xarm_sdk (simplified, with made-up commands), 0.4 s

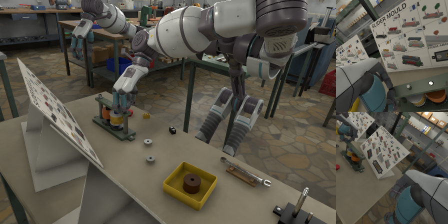R 573 -532 202, 0 0 -100, 94 35 0, 44, tips 21 26 153, 30 90 155, 6 90 154. L 687 -66 112, -1 1 -100, -95 -32 0, 0, tips 24 -44 132, 27 -72 136, 9 -55 84. Base. Camera 1152 532 514, -67 -57 -47, -67 74 7
right.set_servo_cartesian([573.1, -531.7, 202.0, 179.9, -0.2, 110.4])
right.set_gripper_position(316)
right.move_thumb(21.5, 25.8, 153.4)
right.move_index(29.5, 90.4, 154.9)
right.move_middle(6.1, 90.3, 154.4)
left.set_servo_cartesian([686.8, -66.3, 112.2, 179.9, 0.8, -71.3])
left.set_gripper_position(0)
left.move_thumb(24.0, -44.2, 132.3)
left.move_index(26.8, -72.4, 135.6)
left.move_middle(8.6, -54.9, 83.9)
base.move(0.0, 0.0, 0.0)

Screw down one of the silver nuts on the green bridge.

right.set_servo_cartesian([573.1, -532.2, 201.7, 180.0, -0.2, 110.4])
right.move_thumb(21.5, 25.9, 153.4)
right.move_index(29.5, 90.0, 154.9)
left.set_servo_cartesian([688.7, -67.8, 110.2, 179.8, -0.1, -117.9])
left.move_thumb(25.2, -47.7, 130.7)
left.move_index(27.9, -65.9, 132.6)
left.move_middle(8.6, -55.9, 79.9)
base.move(-0.1, 0.0, 0.0)
